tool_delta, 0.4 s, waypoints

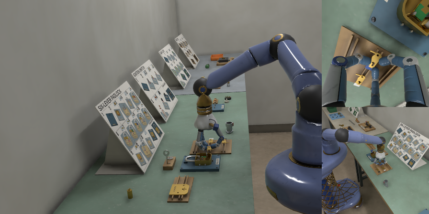R 128 604 1492, 1 100 0, -98 1 18, 20, tips 0 -19 132, 15 9 131, -15 8 132. Base. Camera 617, -3 27 96, 99 10 0

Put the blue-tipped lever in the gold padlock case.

R500500500500500500495t500503499i498499500m502499499 B500500500
